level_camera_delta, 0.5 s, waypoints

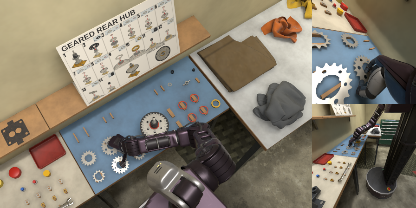R -183 1450 413, 0 100 0, -85 0 53, 11, tips 14 22 91, 14 55 91, 5 37 55, -8 33 50, -18 33 45. Base. Camera 2256, -1 92 40, 100 1 0

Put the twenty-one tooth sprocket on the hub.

R521445495510495519489t501511496i502488495m500501498r499501498l500501498 B500500500
